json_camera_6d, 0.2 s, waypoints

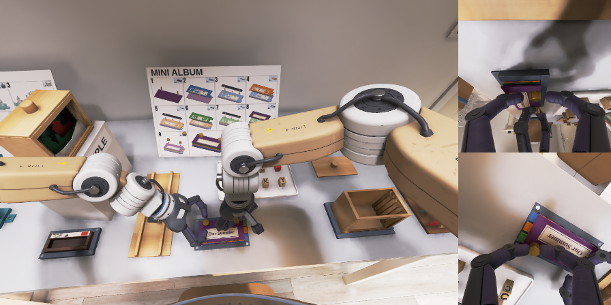R 19 195 592, -1 63 77, -85 41 -34, 12, tips 0 -15 129, 0 14 130. L -62 200 587, 57 49 66, -8 -77 64, 32, tips 0 25 130, 0 -24 130. Base. Camera 603, 0 -63 -77
{"right": {"position": [0.019, 0.195, 0.592], "rotation": [0.527, 0.660, -0.535, -0.850, 0.405, -0.337], "gripper": 0.012, "thumb": [0.000, -0.015, 0.129], "index": [0.000, 0.014, 0.130]}, "left": {"position": [-0.062, 0.200, 0.587], "rotation": [-0.815, 0.416, 0.404, -0.077, -0.768, 0.636], "gripper": 0.032, "thumb": [0.000, 0.025, 0.130], "index": [0.000, -0.024, 0.130]}, "base": [0.000, 0.000, 0.000]}

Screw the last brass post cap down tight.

{"right": {"position": [0.019, 0.195, 0.592], "rotation": [-0.345, 0.728, -0.593, -0.939, -0.268, 0.216], "gripper": 0.000, "thumb": [0.000, -0.010, 0.126], "index": [0.000, 0.004, 0.125]}, "left": {"position": [-0.062, 0.204, 0.591], "rotation": [-0.817, 0.413, 0.403, -0.078, -0.772, 0.631], "gripper": 0.039, "thumb": [0.000, 0.025, 0.130], "index": [0.000, -0.030, 0.135]}, "base": [0.000, 0.000, 0.000]}
